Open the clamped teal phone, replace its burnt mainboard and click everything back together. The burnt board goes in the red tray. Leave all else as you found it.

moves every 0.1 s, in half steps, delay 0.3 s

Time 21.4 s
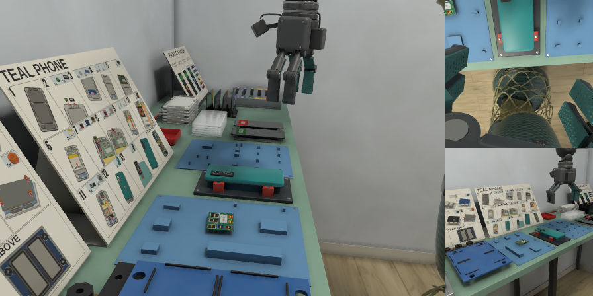C519 R535532424500600499547501588112e623437499

hold
R498504500500498500500
R492512501500496500486
R476520502500488500500
R457528504500478500479
R443540507500470500500
R437554507502466500500e431548512
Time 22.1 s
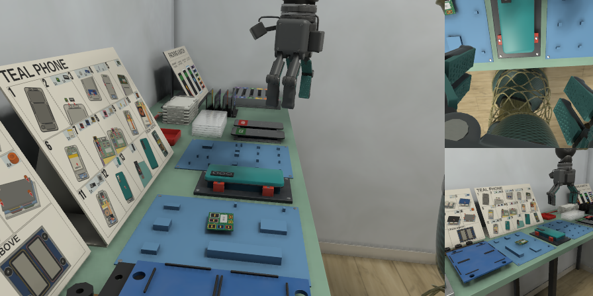C519 R534534425500600499545501589098e621438499

R441564505502468500500
R449574504500474500500
R468574503500482502500e451540504
R484572503500490502500
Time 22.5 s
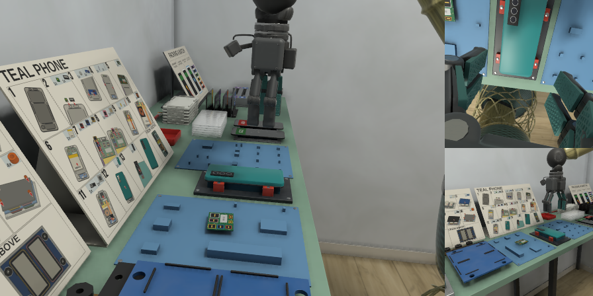C519 R522544426500600500523500597082e609446501

R496566502
R500556500
R502540498
R500526500e490510501
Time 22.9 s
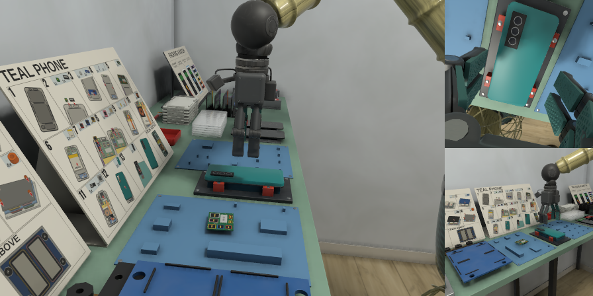C519 R516560427500600500512500599082e598455501

R500514500
R500506500
hold
hold
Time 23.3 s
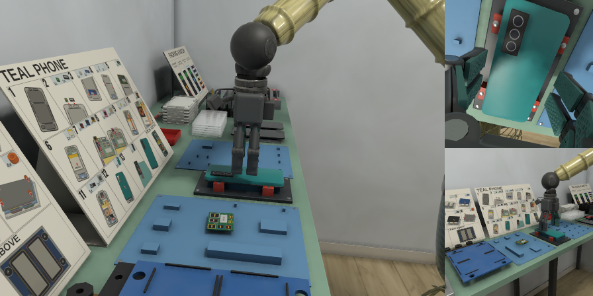C519 R516568427500600500512500599082e595457500

R500502500
R500508500
R502512498
R502514500
R500514500
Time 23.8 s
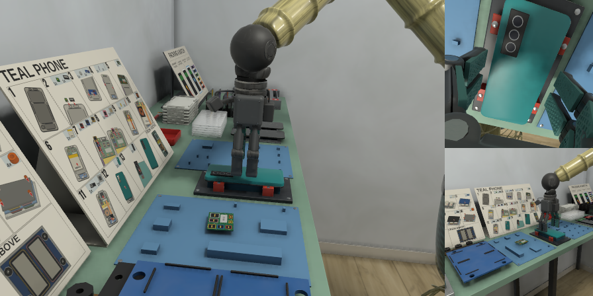C519 R516568427500600500512500599082e594458500

R500512500
R500510500
hold
R500502500
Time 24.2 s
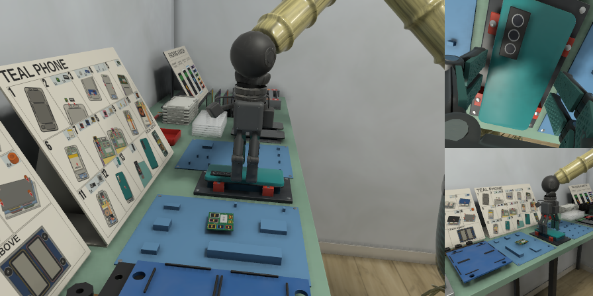C519 R516571427500600500512500599082e593458500

hold
R500500500500500500484
hold
hold
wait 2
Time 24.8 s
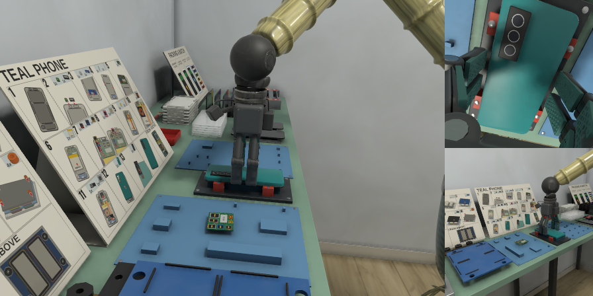C519 R516573427500600500512500599082e593459500

hold
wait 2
R500500500500500500490e495510514
Re487526531
Re483536539
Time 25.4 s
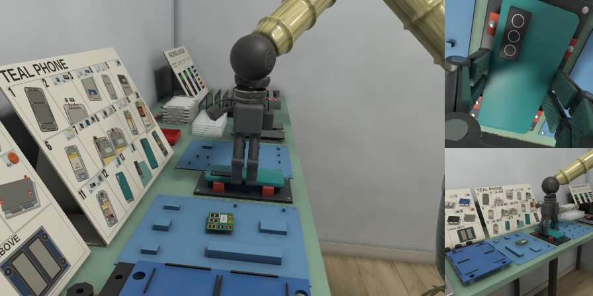C519 R516572427500600500512500599073e593459500

Re482540541
R500500498e482542541
Re481544538
Re483540535
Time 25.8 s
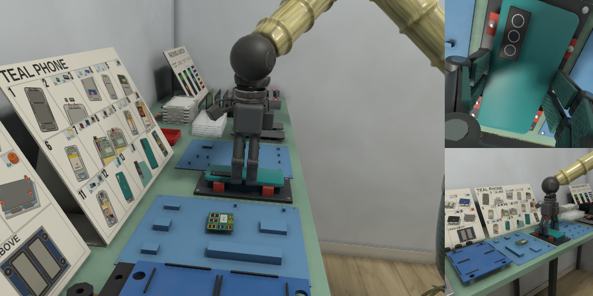C519 R516572427500600500512500599073e591463505

R500496498
R500490498
R500480498e506496503
R500474498e506496503
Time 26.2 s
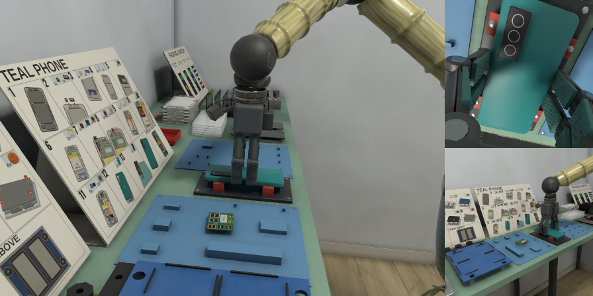C519 R516572427500600500512500599073e587472513

R501476492
R500476480
R498484452500498500500
R496490425500494500500e474498448
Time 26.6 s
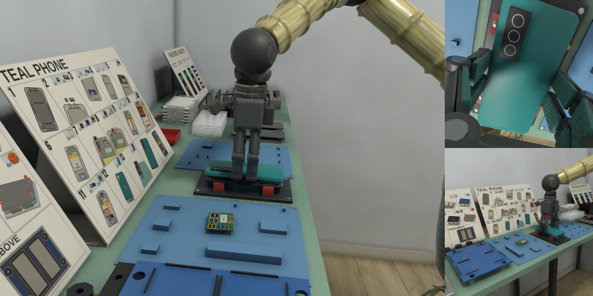C519 R516569427500600500512500599073e588472514

R496496405500494500500e466502433
R499500396500494500500e464504425
R499500394500494500500e465506421
R497500393500494500500e469508419
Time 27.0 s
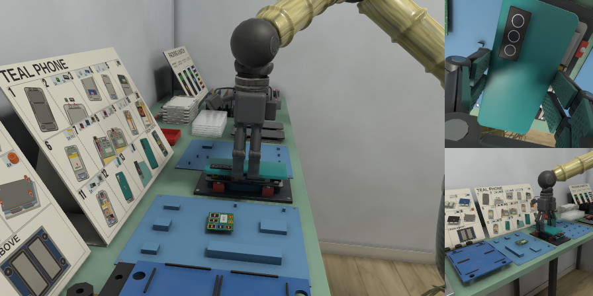C519 R515565417500600500510500599073e585470507

R497500393498492502500e467516423
R497504393498492502500e464526429
R497512397498494502500e466528425
R498520403500494500500e473524423
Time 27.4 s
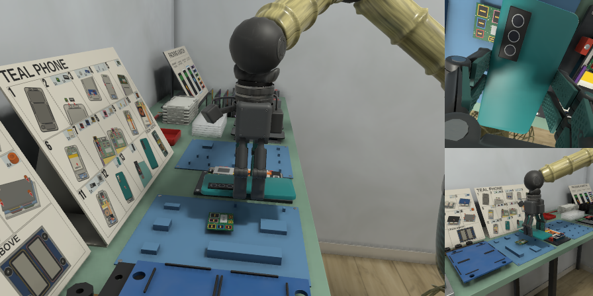C519 R515565395501600500506499600073e578472490

R499524424e479520436
R499524448498498502500e486518459
R500522476498498502500
R501514494
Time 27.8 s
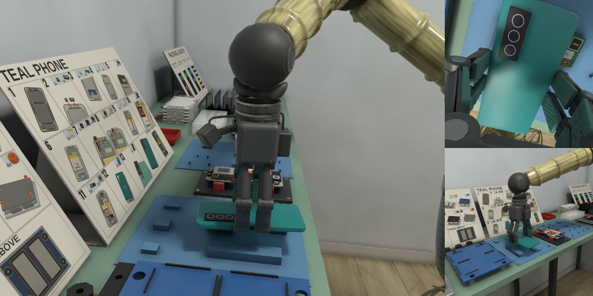C519 R514567372500600500501500600073e571477473

hold
hold
R500500500
R500506500
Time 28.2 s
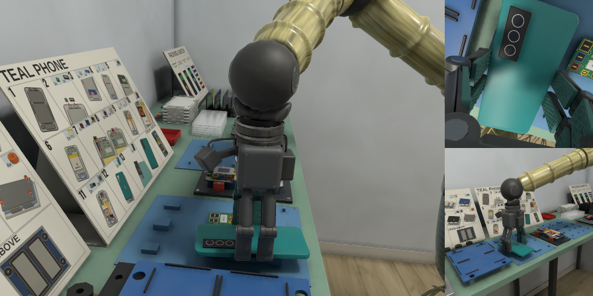C519 R514572365500600500499500600073e568480466

R500512502
R500516502
R500516502
R500512500
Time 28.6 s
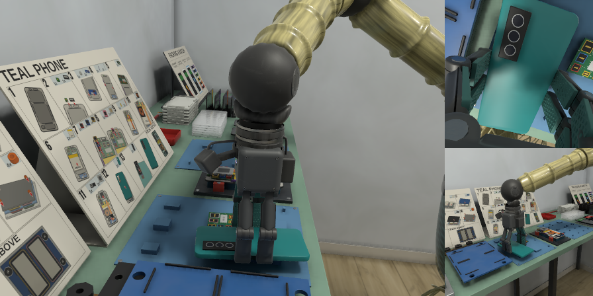C519 R514573365500600500499500600073e568480466

R500508500
hold
R500502500
hold
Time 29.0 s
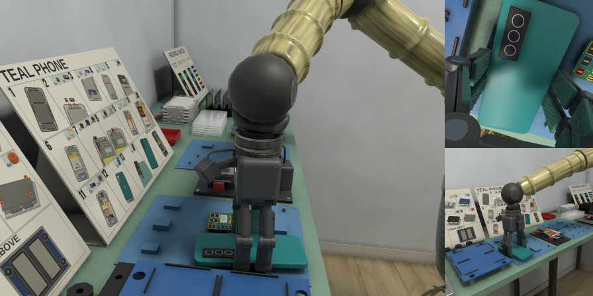C519 R514576365500600500499500600073e568481466

R500502500500500500510
R500502500500500500509
hold
hold
R502498500
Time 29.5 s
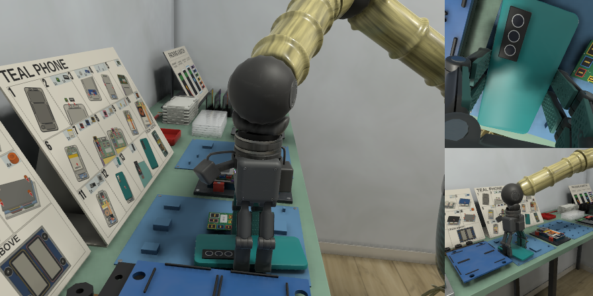C519 R514577365500600500499500600076e568481466

hold
hold
hold
R500496500
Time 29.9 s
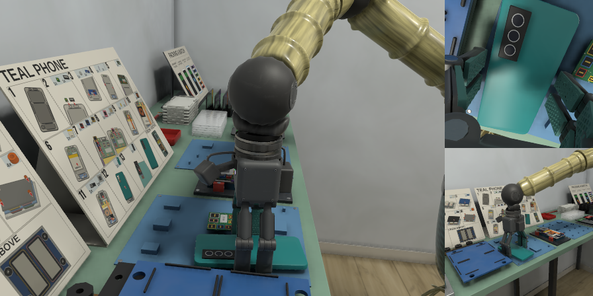C519 R514577365500600500499500600082e568481466

R500490500
R500482502e503494506
R501476508500502502500e507488513
R508470529499502506500e518474528
R514466549501502510489e530460545
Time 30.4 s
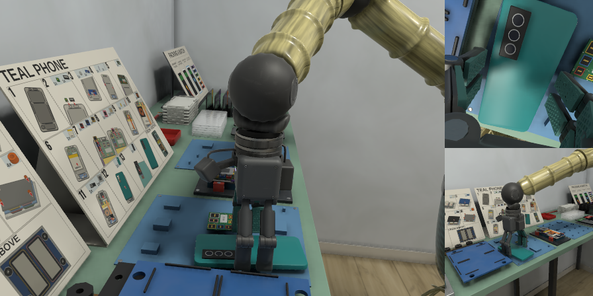C519 R514575365500600500499500600082e568481466

R520466570501504514500e543450562
R523470586500506518480e554442573
R526478595502506518500e560442575
R528484597502506518500e562448572
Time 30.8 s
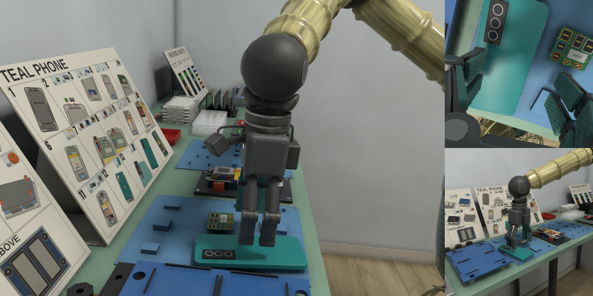C519 R516569373494600500501500600075e572475472

R528490595502506518500e564452570
R528494597502506518487e567454566
R528494595500506518500e569456562
R526494593500506518500e569460558
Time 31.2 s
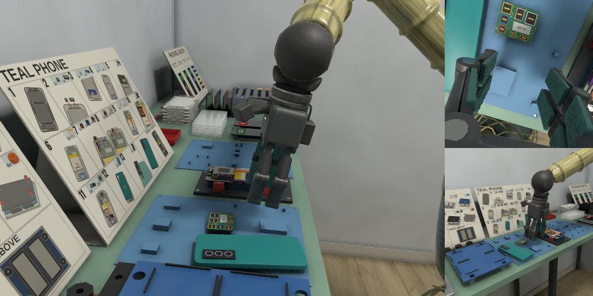C519 R521565393480598501505500600061e584463488

R526498591502506518500e568466552
R525502584503506516500e562472546
R519508564503504512500e545482532
R512512543501502508500
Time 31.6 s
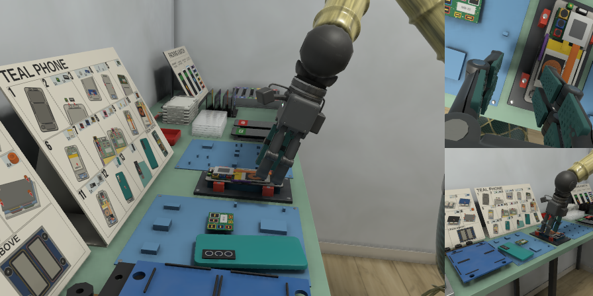C519 R527563414466594503510501600048e599454502

R504514520
R501508508
R500504500502502500500
hold
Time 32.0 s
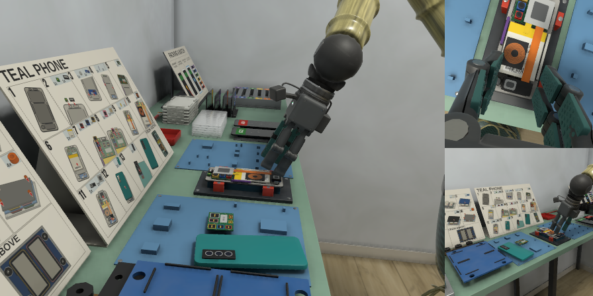C519 R531566426458591504512501599048e609450510

R500500498
hold
hold
R500504498
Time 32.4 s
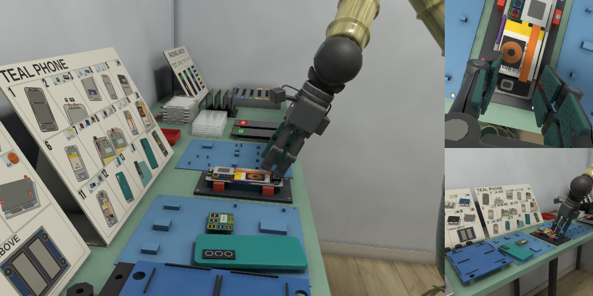C519 R531566426458591505513500599048e609450509

R500510500
R500512500
R500508500
R500504500
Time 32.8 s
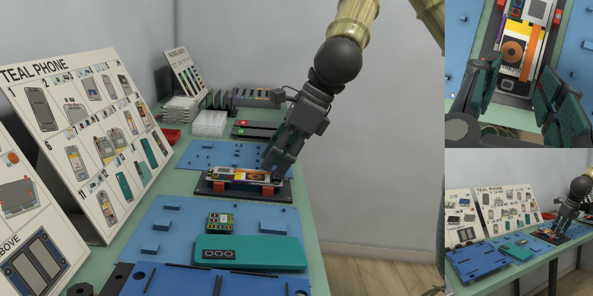C519 R531567426458591505513500599048e609450509

R500504500
hold
hold
R500498500500500500486
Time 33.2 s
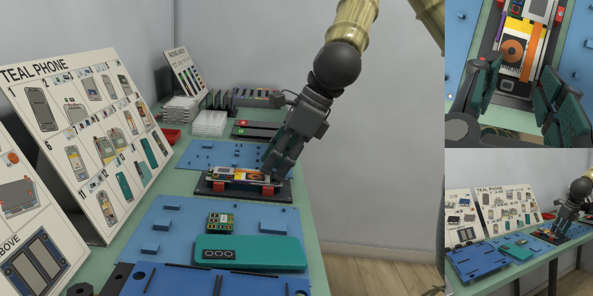C519 R531569427458591505513500599048e608450508

hold
R500500500
hold
hold
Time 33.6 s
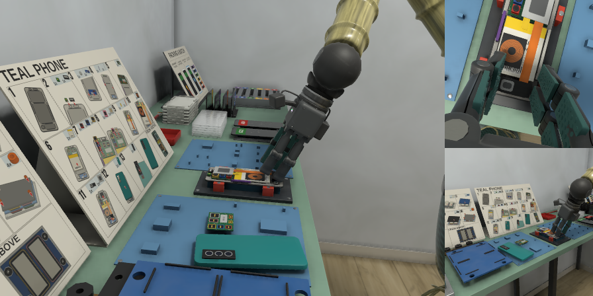C519 R531569426458591505513500599041e608450508

hold
R500496500500498500490
R500492500
R500486500
R498482502
R495480510e508502519
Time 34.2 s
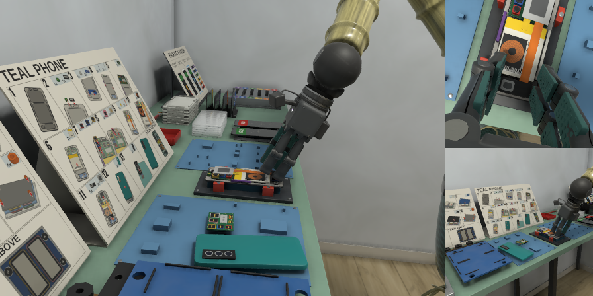C519 R531568426458591505512500599041e608450508

R492484525
R481492553
R472496574e519520558
R464498589e520528570
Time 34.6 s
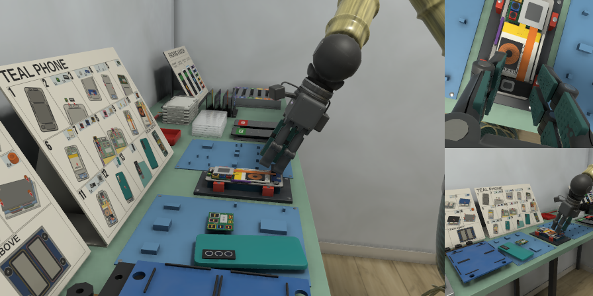C519 R530565428458591505512500599041e610449510

R463500597e522530570
R463500599e524528566
R463502597e523530560
R463510597e519532556
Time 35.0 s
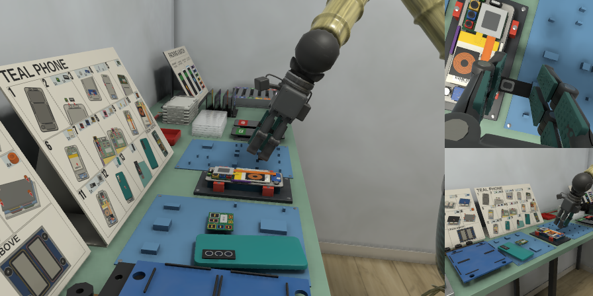C519 R524564445458591504512501599041e614454522

R466518591e514534549
R474524572e507528537
R482528549e500522522
R490520523e495512510
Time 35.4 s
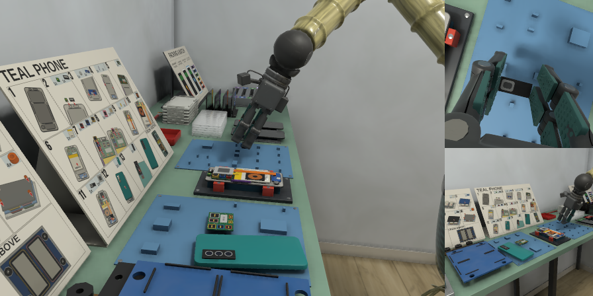C519 R516565466458591504512501599041e619461536

R495514508e494506501
R500508500e496502498
hold
hold
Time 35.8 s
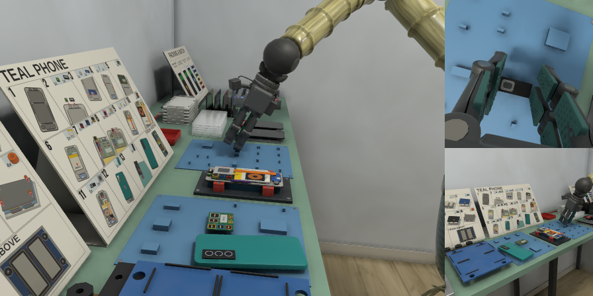C519 R513570475458591505512500599041e620466542

hold
R500506500500502500500
R500512500
R500512498
R500506498
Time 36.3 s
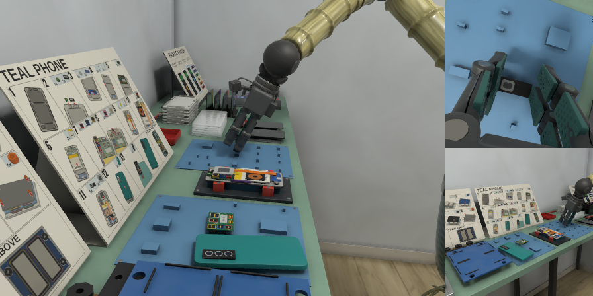C519 R513571475458590505512500599041e619466542

R500502500
R500502500
hold
R500500500500500500510
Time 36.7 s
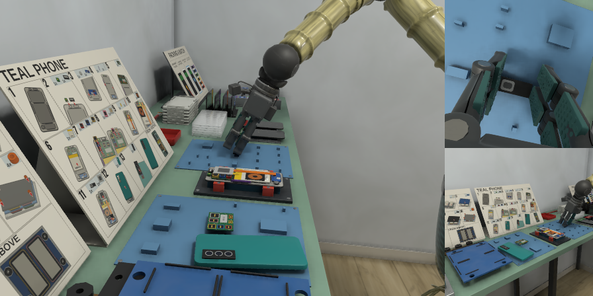C519 R513573475458591505513500599041e618466542

R500500500500500500507
hold
hold
hold
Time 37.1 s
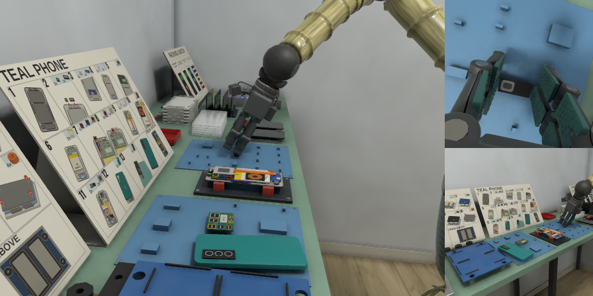C519 R513574475458590505513500599050e618466542

hold
R500496500
R500488498
R500478496500498500500
R499472494498494502500
R497470486498484504500e512508519
